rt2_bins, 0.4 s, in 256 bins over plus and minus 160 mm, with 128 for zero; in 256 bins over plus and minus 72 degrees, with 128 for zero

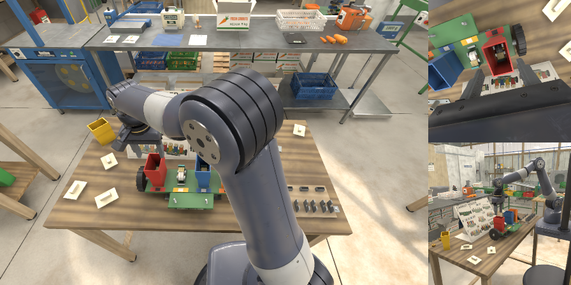R 391 379 212, 0 -1 -100, -1 100 -1, 64. Base. Camera 18 158 715, 65 2 -76, 4 -100 0

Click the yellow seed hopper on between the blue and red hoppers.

0 128 127 128 128 128 128 106 130 155 128
